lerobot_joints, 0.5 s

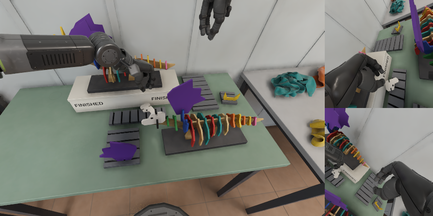R joints 125 50 -94 101 88 -77 43, 502 -203 1221, 6 1 -100, 98 18 6, 13, tips 15 33 124, 23 61 126, 6 61 126, -10 41 66, -22 39 60. L joints 109 23 -113 88 100 -36 11, 536 -11 1010, 2 -4 -100, -60 80 -4, 12, tips 15 -33 124, 24 -60 126, 6 -61 125, -10 -40 66, -21 -39 60. Torso joints 311. Base. Head -8 47. Camera 85 -12 1400, 65 -9 -76, -14 -99 0
{"right_j1.pos": 125.5, "right_j2.pos": 49.8, "right_j3.pos": -94.3, "right_j4.pos": 101.3, "right_j5.pos": 88.4, "right_j6.pos": -77.0, "right_j7.pos": 43.4, "right_grip.pos": 13, "right_thumb_x.pos": 14.8, "right_thumb_y.pos": 33.4, "right_thumb_z.pos": 124.4, "right_index_x.pos": 23.3, "right_index_y.pos": 60.9, "right_index_z.pos": 126.0, "right_middle_x.pos": 6.2, "right_middle_y.pos": 61.1, "right_middle_z.pos": 125.6, "right_ring_x.pos": -9.7, "right_ring_y.pos": 40.7, "right_ring_z.pos": 65.8, "right_little_x.pos": -21.5, "right_little_y.pos": 38.9, "right_little_z.pos": 59.6, "left_j1.pos": 108.7, "left_j2.pos": 23.0, "left_j3.pos": -113.1, "left_j4.pos": 88.3, "left_j5.pos": 99.8, "left_j6.pos": -35.6, "left_j7.pos": 10.8, "left_grip.pos": 13, "left_thumb_x.pos": 14.9, "left_thumb_y.pos": -33.2, "left_thumb_z.pos": 124.4, "left_index_x.pos": 23.7, "left_index_y.pos": -60.5, "left_index_z.pos": 125.6, "left_middle_x.pos": 6.4, "left_middle_y.pos": -60.8, "left_middle_z.pos": 125.5, "left_ring_x.pos": -9.8, "left_ring_y.pos": -40.4, "left_ring_z.pos": 65.9, "left_little_x.pos": -21.5, "left_little_y.pos": -39.3, "left_little_z.pos": 59.9, "t1.pos": 311.5, "forward.pos": 0.0, "left.pos": 0.0, "turn_left.pos": 0.0, "pan.pos": -7.9, "tilt.pos": 47.3}

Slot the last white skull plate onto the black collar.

{"right_j1.pos": 125.5, "right_j2.pos": 49.8, "right_j3.pos": -94.3, "right_j4.pos": 101.3, "right_j5.pos": 88.4, "right_j6.pos": -77.0, "right_j7.pos": 43.4, "right_grip.pos": 13, "right_thumb_x.pos": 14.0, "right_thumb_y.pos": 32.7, "right_thumb_z.pos": 124.6, "right_index_x.pos": 23.3, "right_index_y.pos": 60.8, "right_index_z.pos": 126.0, "right_middle_x.pos": 6.2, "right_middle_y.pos": 61.1, "right_middle_z.pos": 125.6, "right_ring_x.pos": -9.8, "right_ring_y.pos": 40.7, "right_ring_z.pos": 65.9, "right_little_x.pos": -21.3, "right_little_y.pos": 38.9, "right_little_z.pos": 59.7, "left_j1.pos": 106.7, "left_j2.pos": 23.3, "left_j3.pos": -111.8, "left_j4.pos": 87.1, "left_j5.pos": 101.5, "left_j6.pos": -35.9, "left_j7.pos": 5.3, "left_grip.pos": 17, "left_thumb_x.pos": 14.9, "left_thumb_y.pos": -26.7, "left_thumb_z.pos": 125.4, "left_index_x.pos": 23.7, "left_index_y.pos": -68.0, "left_index_z.pos": 127.1, "left_middle_x.pos": 5.9, "left_middle_y.pos": -56.8, "left_middle_z.pos": 122.0, "left_ring_x.pos": -9.9, "left_ring_y.pos": -41.1, "left_ring_z.pos": 65.2, "left_little_x.pos": -21.3, "left_little_y.pos": -39.3, "left_little_z.pos": 60.0, "t1.pos": 311.5, "forward.pos": 0.0, "left.pos": 0.1, "turn_left.pos": 0.0, "pan.pos": -8.0, "tilt.pos": 47.4}
